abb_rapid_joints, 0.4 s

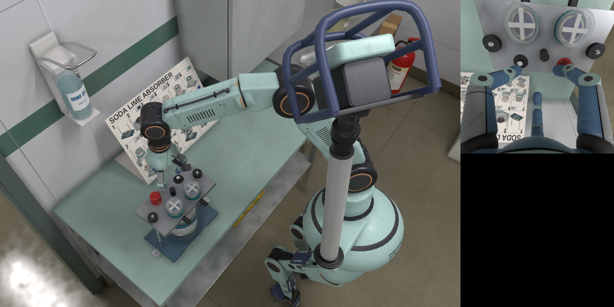R joints -44 23 78 -7 71 -19, 399 364 270, 2 0 -100, 43 90 1, 59, tips 0 -37 146, 32 19 146, -32 19 146. Torso joints 247. Base. Camera -167 767 1283, 37 -47 -80, -78 -62 0
MoveAbsJ [-43.5,23.4,78.2,-7.5,71.1,-18.9], vmax, fine, tool0;
g_MoveTo 58.8;
Set_thumb [0.0,-37.5,146.0];
Set_index [32.3,18.6,146.5];
Set_middle [-32.3,18.9,146.1];
Set_torso [247.4];
Set_base [0.0,0.0,0.0];

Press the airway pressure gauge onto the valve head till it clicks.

MoveAbsJ [-34.8,14.3,95.2,-7.7,61.1,-17.0], vmax, fine, tool0;
g_MoveTo 59.2;
Set_thumb [0.0,-37.6,146.0];
Set_index [33.0,18.2,146.4];
Set_middle [-32.4,19.1,146.0];
